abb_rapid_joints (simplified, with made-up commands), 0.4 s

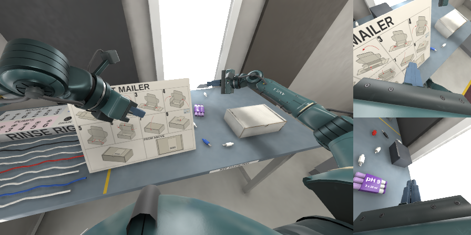R joints 63 56 -55 74 -63 39 -118, 664 -307 165, 71 60 -36, 48 -5 87, 0. L joints 96 44 -74 130 -98 71 39, 398 38 228, 41 -49 -77, -77 -64 0, 0. Torso joints 333. Base. Camera 112 -16 449, 74 -15 -66, -19 -98 0
T_ROB_R: MoveAbsJ [62.6,56.4,-55.5,74.1,-62.9,38.9,-117.8], v10, fine, tool0;
T_ROB_R: g_MoveTo 0.1;
T_ROB_L: MoveAbsJ [95.8,44.1,-74.0,129.7,-98.0,70.8,39.2], v10, fine, tool0;
T_ROB_L: g_MoveTo 0.0;
Set_torso [333.2];
Set_base [0.0,0.0,0.0];

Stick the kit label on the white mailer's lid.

T_ROB_R: MoveAbsJ [62.6,56.3,-55.5,74.1,-62.9,39.0,-117.9], v400, fine, tool0;
T_ROB_R: g_MoveTo 0.3;
T_ROB_L: g_MoveTo 0.3;
Set_base [-6.1,-58.6,-5.3];
